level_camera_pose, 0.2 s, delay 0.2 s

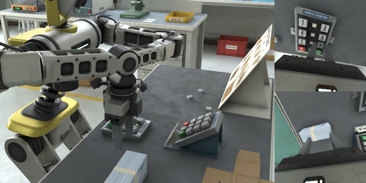R -38 447 703, -1 100 1, 38 0 93, 60. L -69 540 951, 0 100 0, -37 0 -93, 25. Base. Camera 588, 0 41 91, 100 1 0
R490612426499600501538500593060 L483635488500600500463500407025 B500500500

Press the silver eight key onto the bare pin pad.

R491613434499600500511500599036 L490630495500600500485500401036
